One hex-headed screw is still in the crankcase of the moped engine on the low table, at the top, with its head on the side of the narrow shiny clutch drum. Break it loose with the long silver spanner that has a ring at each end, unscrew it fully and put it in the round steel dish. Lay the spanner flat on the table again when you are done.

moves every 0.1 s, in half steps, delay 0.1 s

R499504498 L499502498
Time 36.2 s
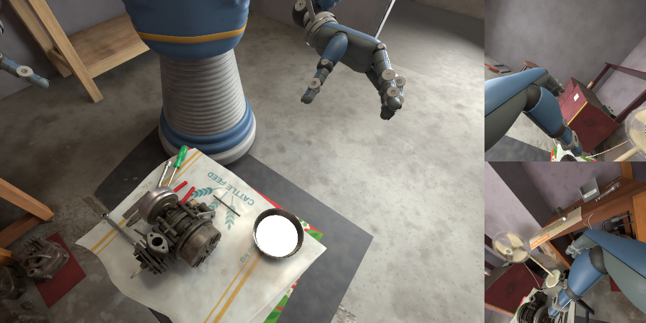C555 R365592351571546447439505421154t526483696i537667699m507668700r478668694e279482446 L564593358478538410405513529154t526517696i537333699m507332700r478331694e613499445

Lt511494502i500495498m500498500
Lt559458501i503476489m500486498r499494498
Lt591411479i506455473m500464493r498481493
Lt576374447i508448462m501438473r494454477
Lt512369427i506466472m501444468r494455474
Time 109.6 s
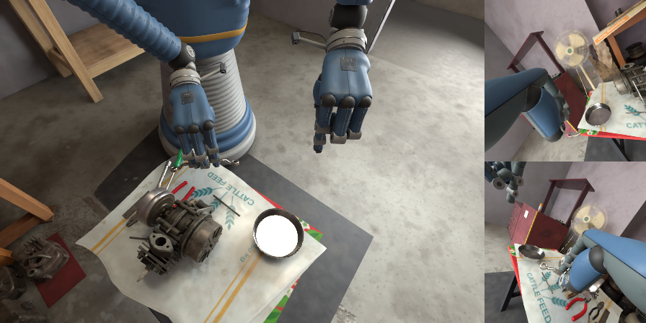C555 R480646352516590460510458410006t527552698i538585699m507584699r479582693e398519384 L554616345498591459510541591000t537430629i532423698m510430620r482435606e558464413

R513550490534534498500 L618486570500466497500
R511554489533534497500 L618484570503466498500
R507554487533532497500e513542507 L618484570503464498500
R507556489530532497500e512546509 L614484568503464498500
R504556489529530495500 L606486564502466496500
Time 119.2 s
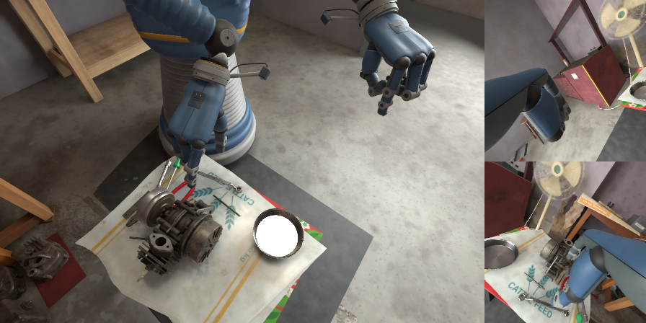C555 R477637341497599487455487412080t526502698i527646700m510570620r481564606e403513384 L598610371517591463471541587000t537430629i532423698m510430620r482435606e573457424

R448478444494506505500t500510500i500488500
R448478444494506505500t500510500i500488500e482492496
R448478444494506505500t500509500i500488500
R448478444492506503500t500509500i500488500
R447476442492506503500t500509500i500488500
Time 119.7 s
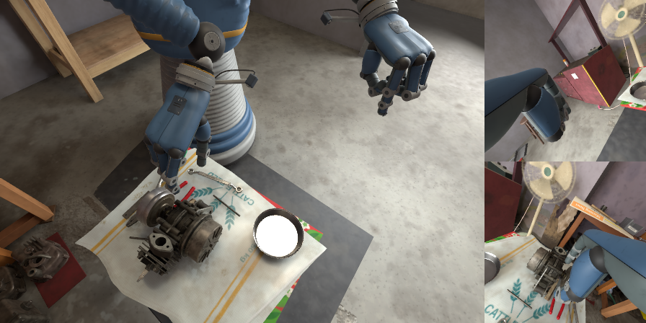C555 R466632330494598483452482414053t526519698i527626700m510570620r481564606e397510383 L598610371517591463471541587000t537430629i532423698m510430620r482435606e573457424

R448478444492504503500t500510500i500495500
R447478445492504503500t500510500i500495500
R447480445491506505500t500499500i500499500
R447478445t501505499i501489499m500500498r500500498
R453482450494504505500t500505500i500497500m501500500r500500501
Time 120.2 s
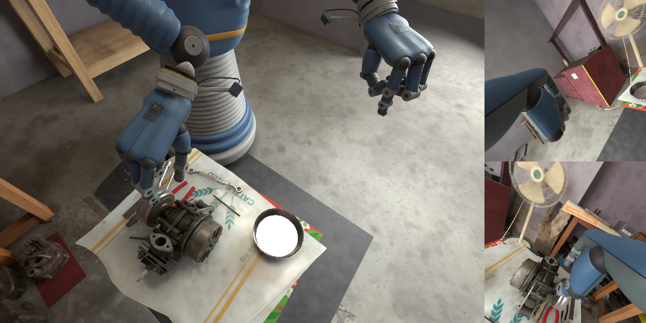C555 R455627318491597478450477417036t526531698i527615700m510570620r481564606e391507382 L598610371517591463471541587000t537430629i532423698m510430620r482435606e573457424

R459488454495504504500t500512499i500493499m500500499r500500499
R467500465t501520497i502485497m500500495r500501496
R476510473496502501500t499500500i500503500m500500501r500500501
R482520481t500493501i499508501m500500503
R486522483
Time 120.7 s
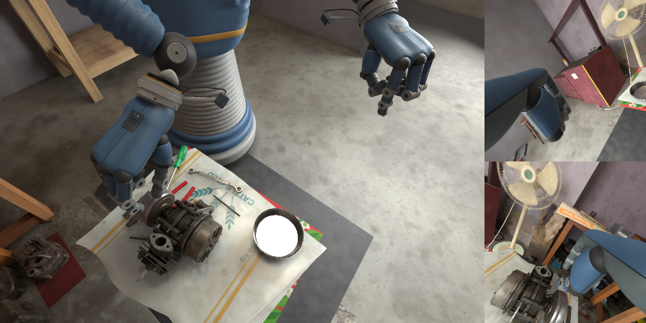C555 R448625308488596476448474419014t527546696i529603698m511570616r481565604e388506382 L598610371517591463471541587000t537430629i532423698m510430620r482435606e573457424

R488522484
R489522483
R489524486
R489524486
R490524487500500500500
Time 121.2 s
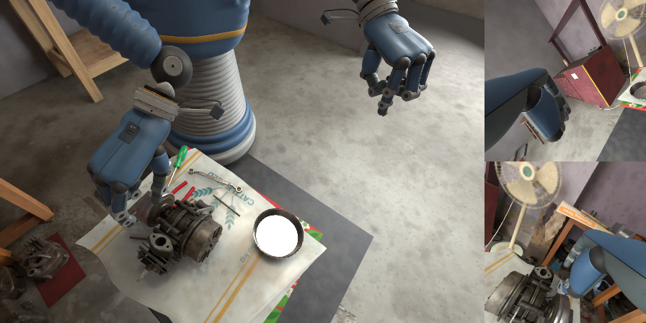C555 R445629305488596475448473419028t527537698i528612700m511570620r481564607e388509382 L598610371517591463471541587000t537430629i532423698m510430620r482435606e573457424

R493522491
R495520494
R496520498
R497520500
R497520500
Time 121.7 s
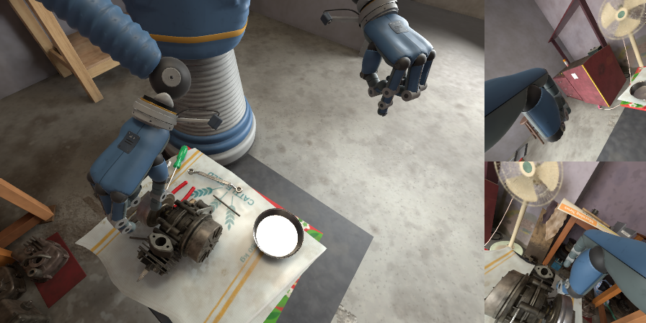C555 R444633303488596475448473419028t527537698i528612700m511570620r481564607e389512382 L598610371517591463471541587000t537430629i532423698m510430620r482435606e573457424

R497518500
R497518500
R498518501
R500518500
R500518500
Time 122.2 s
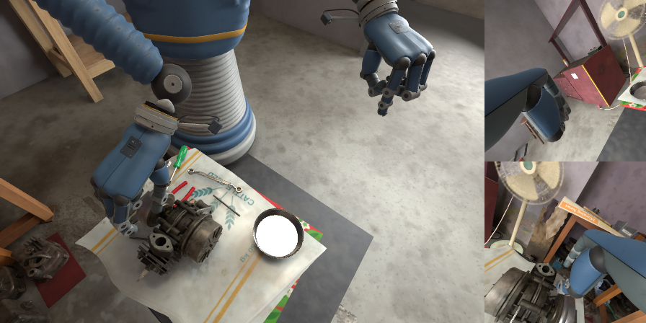C555 R444637303488596475448473419028t527537698i528612700m511570620r481564607e390515382 L598610371517591463471541587000t537430629i532423698m510430620r482435606e573457424

R498516501e506520501
R498514501e508514501
R498510501e506512501
Re508502501
hold
